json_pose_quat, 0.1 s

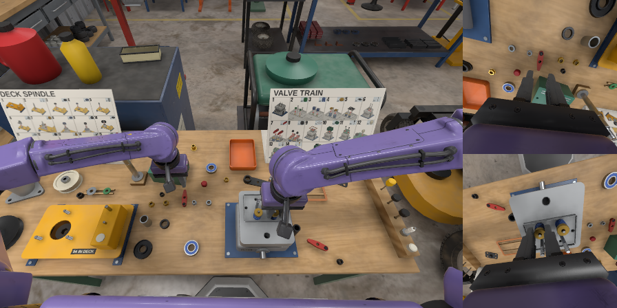R 325 -113 189, 0 0 -100, -2 100 0, 21. L 440 179 132, 0 0 -100, -7 100 0, 28. Base. Camera 124 1 715, 60 1 -80, 1 -100 0
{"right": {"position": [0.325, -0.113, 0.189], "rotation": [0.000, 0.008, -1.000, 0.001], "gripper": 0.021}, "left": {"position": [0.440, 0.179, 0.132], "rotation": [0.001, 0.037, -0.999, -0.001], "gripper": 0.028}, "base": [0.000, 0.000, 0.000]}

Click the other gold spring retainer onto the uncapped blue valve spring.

{"right": {"position": [0.326, -0.113, 0.192], "rotation": [0.000, 0.012, -1.000, 0.001], "gripper": 0.032}}
